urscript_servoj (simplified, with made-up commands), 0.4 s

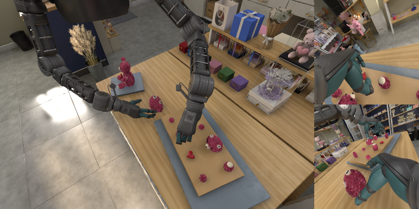R joints 18 10 -53 79 74 -37 4, 392 165 64, -45 68 -58, 83 55 1, 96, tips 15 -12 123, 24 105 124, 6 106 125, -10 40 66. L joints 27 40 -28 80 60 -54 -23, 612 304 110, 3 -3 -100, -84 54 -4, 24, tips 16 -19 107, 17 -74 108, 6 -44 74, -10 -40 66. Torso joints 439. Base. Camera 929 211 729, -63 1 -78, 13 99 -9
right: servoj([0.3197, 0.1831, -0.9300, 1.3847, 1.2893, -0.6406, 0.0643])
right: rq_move(0)
right: set_thumb([0.015, -0.012, 0.123])
right: set_index([0.024, 0.105, 0.124])
right: set_middle([0.006, 0.106, 0.125])
right: set_ring([-0.010, 0.040, 0.066])
left: servoj([0.4680, 0.6921, -0.4885, 1.4007, 1.0532, -0.9435, -0.4021])
left: rq_move(190)
left: set_thumb([0.016, -0.019, 0.107])
left: set_index([0.017, -0.074, 0.108])
left: set_middle([0.006, -0.044, 0.074])
left: set_ring([-0.010, -0.040, 0.066])
set_torso([0.439])
set_base([0.000, 0.000, 0.0000])

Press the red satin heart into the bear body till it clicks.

right: servoj([0.2891, 0.0956, -0.9720, 1.3023, 1.2385, -0.5699, 0.0463])
right: set_middle([0.005, 0.106, 0.125])
left: servoj([0.6068, 0.5496, -0.5087, 1.0502, 1.0309, -0.8425, -0.5057])
left: set_index([0.016, -0.074, 0.108])
left: set_middle([0.006, -0.043, 0.075])
left: set_ring([-0.010, -0.040, 0.067])
